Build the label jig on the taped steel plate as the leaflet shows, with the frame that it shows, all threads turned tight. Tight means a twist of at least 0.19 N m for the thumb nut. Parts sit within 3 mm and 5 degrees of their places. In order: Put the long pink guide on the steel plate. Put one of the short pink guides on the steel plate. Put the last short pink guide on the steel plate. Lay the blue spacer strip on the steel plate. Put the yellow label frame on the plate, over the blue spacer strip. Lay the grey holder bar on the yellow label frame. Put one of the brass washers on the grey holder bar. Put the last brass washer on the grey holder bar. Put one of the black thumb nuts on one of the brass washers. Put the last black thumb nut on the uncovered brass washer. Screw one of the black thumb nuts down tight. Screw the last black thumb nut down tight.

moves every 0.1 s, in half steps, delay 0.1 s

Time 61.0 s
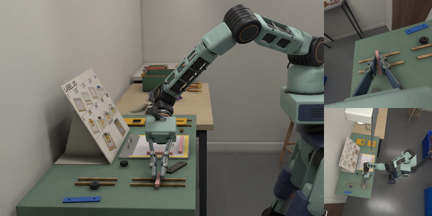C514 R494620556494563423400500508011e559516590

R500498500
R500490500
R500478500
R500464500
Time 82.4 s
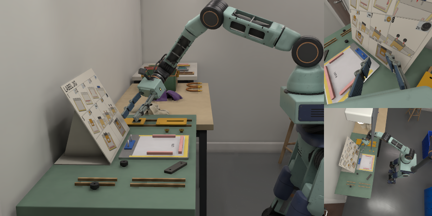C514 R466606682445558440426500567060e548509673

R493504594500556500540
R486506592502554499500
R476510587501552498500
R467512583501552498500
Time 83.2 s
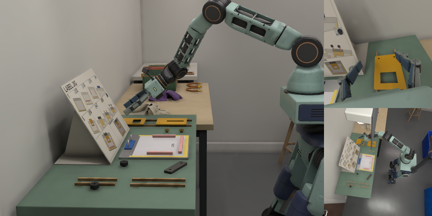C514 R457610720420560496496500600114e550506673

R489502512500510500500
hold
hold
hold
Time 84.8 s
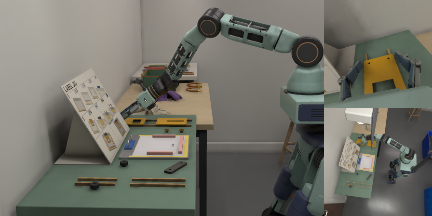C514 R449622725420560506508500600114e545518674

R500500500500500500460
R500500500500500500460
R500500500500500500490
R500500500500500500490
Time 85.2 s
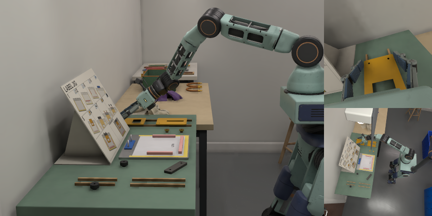C514 R449622725420560506508500600104e545518674

R500500500500500500490
R500490500
R500478500
R500462500
R500452500
R500458500
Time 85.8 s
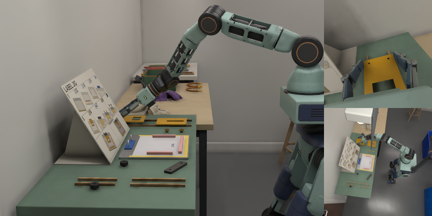C514 R449618725420560506508500600104e546514673

R500470500
R500484500
hold
hold
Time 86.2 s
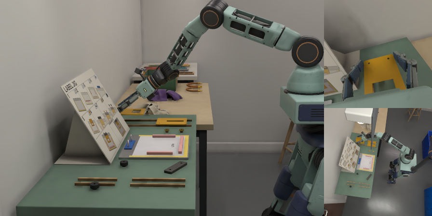C514 R449611725420560506508500600104e547509672

R511498497
R526496490
R550494479
R568494469
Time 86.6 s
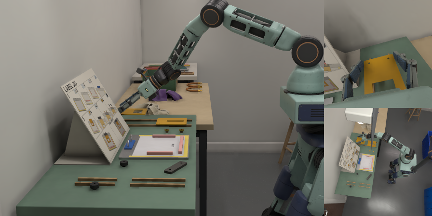C514 R452610724420560506508500600104e548507671

R569492452
R561492433
R545494413
R528494400
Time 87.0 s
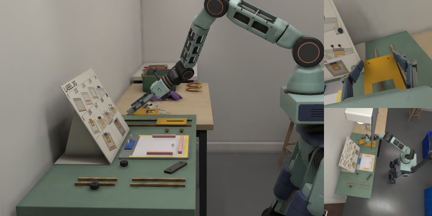C514 R466609714420559506508500600104e551498664

R518498394
R517500390
R519502390
R518502388
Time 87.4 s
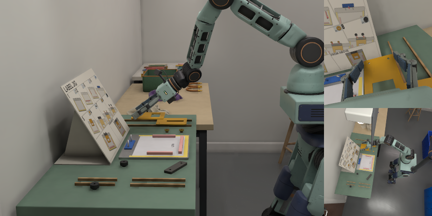C514 R472608692420560507508500600104e553491650

R518504388
R517506390
R517510390
R517512390e518506407
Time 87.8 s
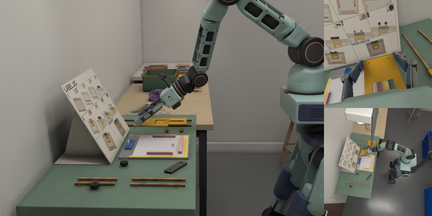C514 R476609668420560506508500600104e555488633

R516510395e522508406
R515508410e524510413
R511506434e522512428
R507506460e515510454
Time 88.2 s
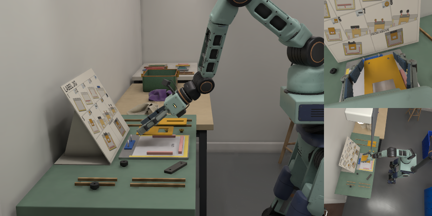C514 R479611646420560506508500600104e560490613

R503502482
hold
hold
hold
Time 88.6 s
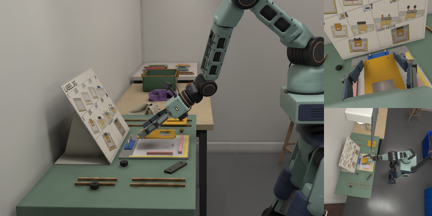C514 R480612641420560506508500600104e562491607

R488500502
R473502502
R459504502
R451504502
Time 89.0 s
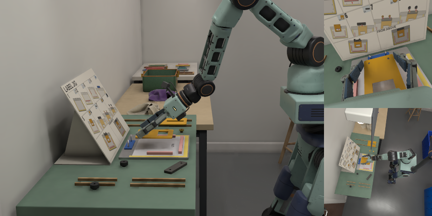C514 R478612641420560506508500600104e561492608

R456502501
R469500501
R485500500
hold
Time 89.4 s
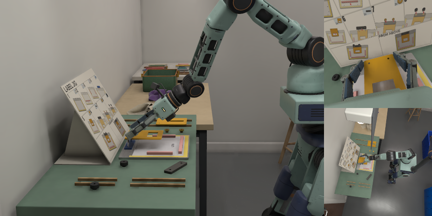C514 R468613641420560506508500600104e558494609

R500500500
hold
hold
R500504500
R500508500
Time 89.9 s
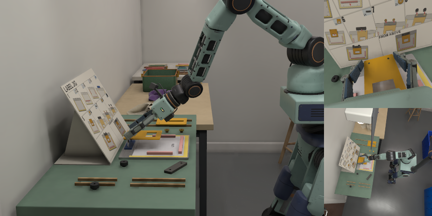C514 R468613641420560506508500600104e558495609

R500510500
R500510500
R502510499
R500498500
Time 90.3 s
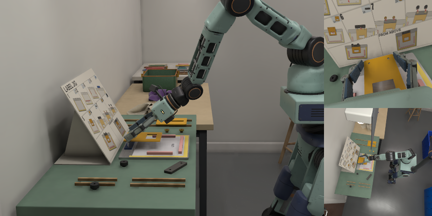C514 R468615641420560506508500600104e557496609

hold
hold
hold
hold
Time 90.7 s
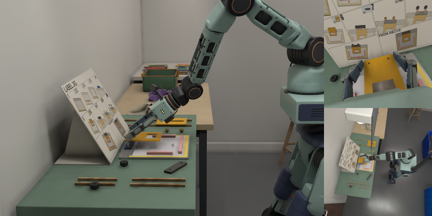C514 R468614641420560506508500600104e557496609

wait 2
R503500497
hold
R502500501
R501500504
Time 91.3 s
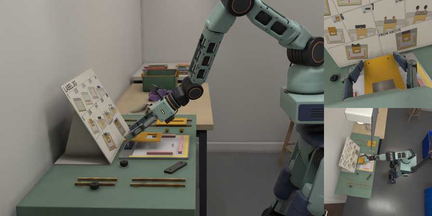C514 R468614641420560506508500600104e557496608

R499500504
hold
R496500501
R496500499
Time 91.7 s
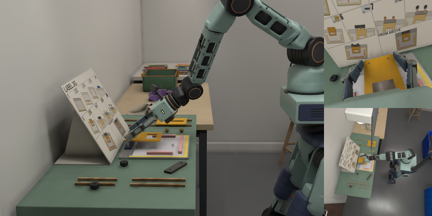C514 R468614641420560506508500600104e557496609

R497500497
R499498496
R500498494
hold
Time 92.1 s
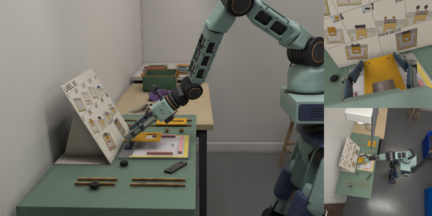C514 R468614641420560506508500600104e557496608

R503500497
R504500499
R502502499
R500504500
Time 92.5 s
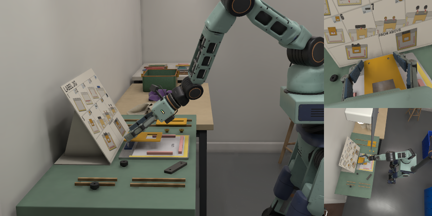C514 R468614641420560506508500600104e557496608

R498506501
R498508501
R500510500
R500510500
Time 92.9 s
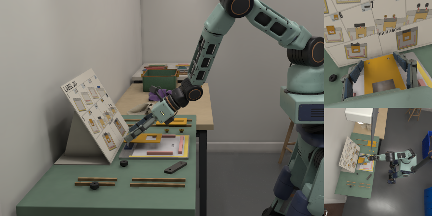C514 R468616641420560506508500600104e557497608

R500510500
R500510500
R502514499
R502518499
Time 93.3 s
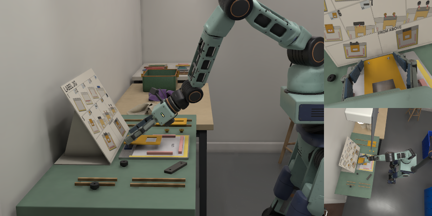C514 R468617641420559506508500600104e556499607

R500502500
hold
hold
hold
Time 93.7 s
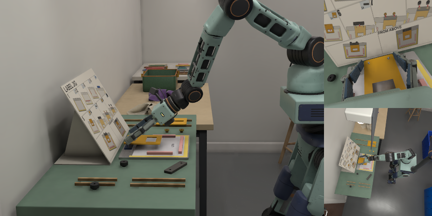C514 R468617641420560506508500600104e556499608

hold
hold
hold
R502502501
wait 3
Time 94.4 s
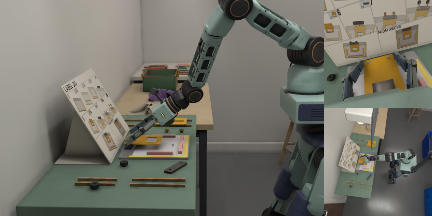C514 R468617641420560506508500600104e556499607

R498498501
hold
R498500499
hold
R499500498
R501498498
hold
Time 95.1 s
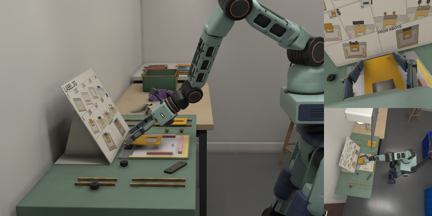C514 R468617641420560506508500600104e556499607

R502500499
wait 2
R500502500
R500504500
R498506501
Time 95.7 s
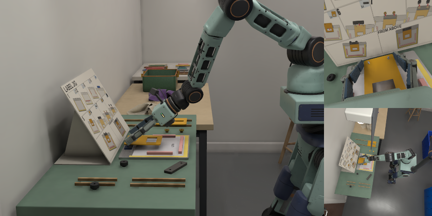C514 R468618641420560506508500600104e556499607

R500508500
R500510500
R500510500
R500510500
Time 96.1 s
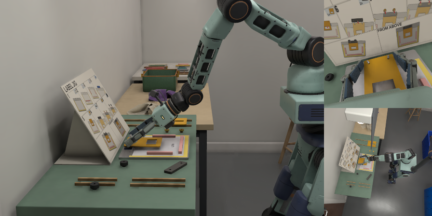C514 R468620641420560506508500600104e555501607

R500510500
R500510500
R500506500
R500506500
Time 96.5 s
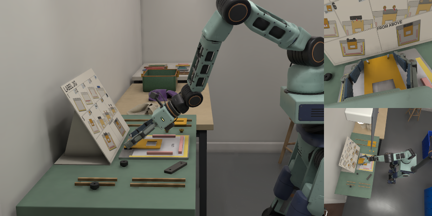C514 R468621641420560506508500600104e554503607

hold
hold
R500504500500500500515
R500502500
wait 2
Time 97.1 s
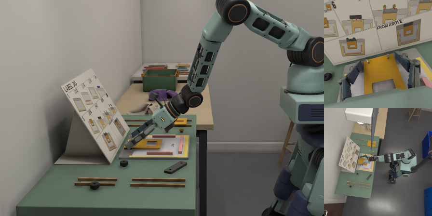C514 R468622641420560506508500600118e554503607

hold
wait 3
R504492499
R506482500
R512466498
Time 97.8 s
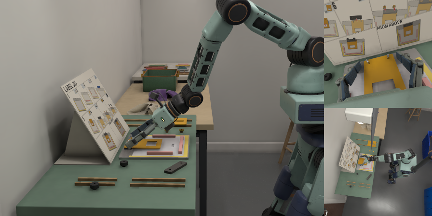C514 R468621641420560506508500600119e554502607

R518458497
R511470497500502500500e524482476
Re518518449
Re516536437
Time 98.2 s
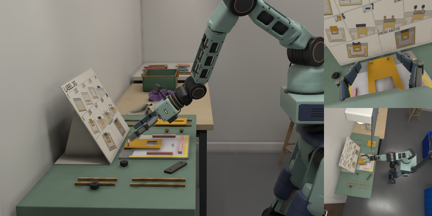C514 R471614641420560506508500600119e559496605

R500500500e516546437
R500498500e520548435
R501498498500500500495e523552437
R511488482500504500500e535526443
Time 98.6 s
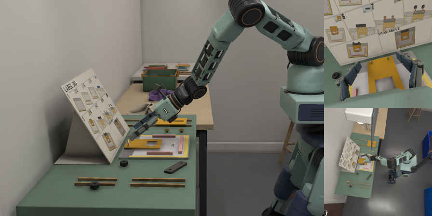C514 R471614641420560507508500600119e563505592

R531476464500508500500
R548474437500514500500
R559484419501520498500e605486426
R563492406501524496500e621498422
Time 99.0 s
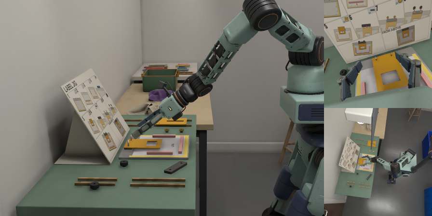C514 R477610633421561511514501599114e574505580

R562496402499524496500
R563500404499524498500
R565504403499524496500
R565508403499522496500
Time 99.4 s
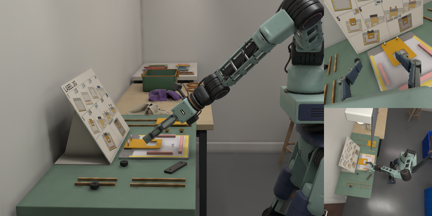C514 R491609613426563524531500595114e600506565

R565512403499522496500
R561514406499522498500
R559516413499522496500
R547514434499516496500
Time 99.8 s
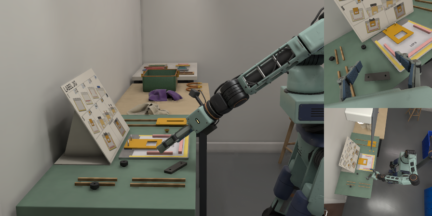C514 R504610592432564536547500588114e623514558

R529508458499510498500
R513504481
R504502493
hold
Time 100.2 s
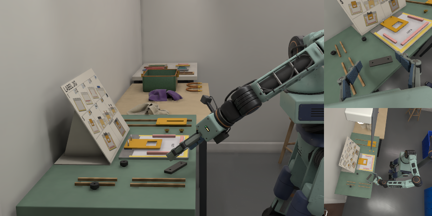C514 R512612581436565541555500584114e630519556

hold
hold
R495508506500502500500e497512497
R492518509
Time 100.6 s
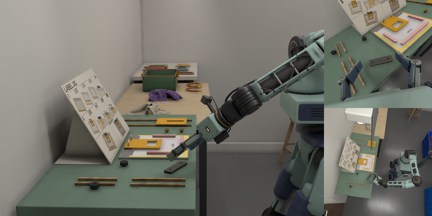C514 R512612581437565541554500584114e630519556

R487528512
R487534512
R486534510
R490530507
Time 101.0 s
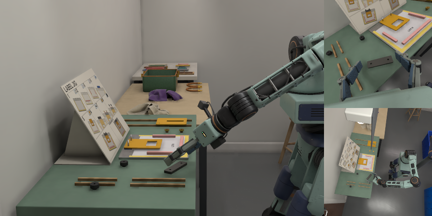C514 R509618584437565542555500583114e627524555

R493522504
R495514506
R499508502
R500502500
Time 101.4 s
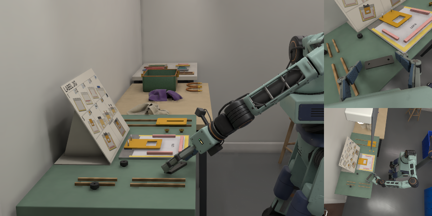C514 R507623585437565542555500583114e624527554

hold
R500500500500500500460
R500500500500500500460
R500500500500500500460
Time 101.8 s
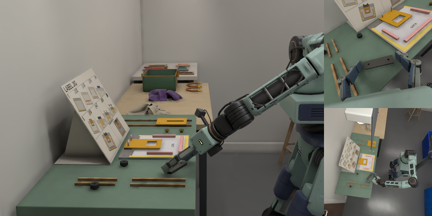C514 R507623585437565542555500583113e624527554

R500500500500500500460
R500500500500500500460
R500500500500500500490
R500498500500500500490
R500490500500500500490
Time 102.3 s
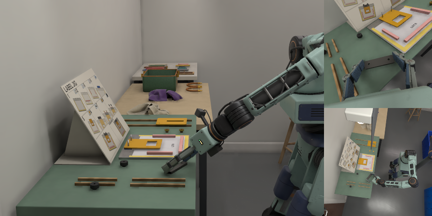C514 R507623585437565542555500583099e624527554

R500478500
R500462500
R500452500
R500458500
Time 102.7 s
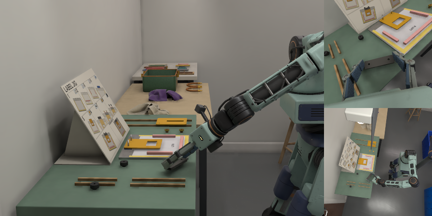C514 R507619585437565542555500583099e624524555

R500468500e507484504
R500484500e507494502
Re504498501
hold
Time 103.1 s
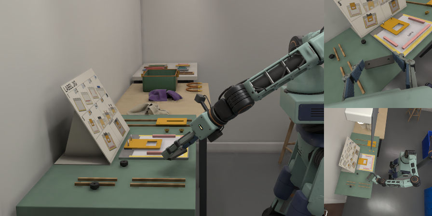C514 R507612585437565542555500583099e625519556

hold
R495496510500498500500
R487494525500494500500
R474490552500486500500
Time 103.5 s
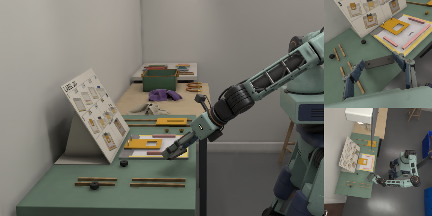C514 R507612586437565542555500584099e625518556

R462486574500480500500
R454484589500478500500
R450486597500476500500
R450492597500476500500
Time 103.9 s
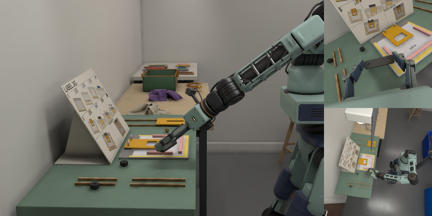C514 R499609601432565532543500590099e614509561

R450496599500476500500e385454562
R450502599500474500500e380464572
R452506596500474500500e381478578
R454510591500476500500e392492579
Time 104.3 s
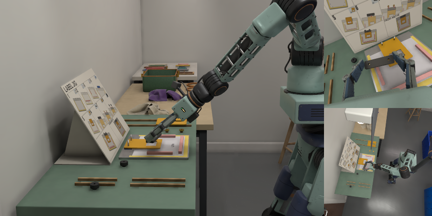C514 R488609622427565519525500597099e589499573

R460510581500480500500
R471506557500486500500
R483502534502492499500
R492500515502496499500
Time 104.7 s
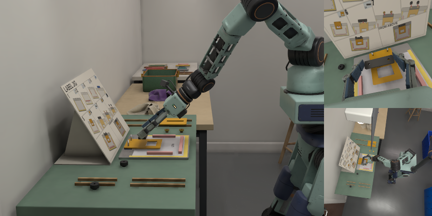C514 R480611638425566506509501600099e569499589

hold
hold
hold
R488500502
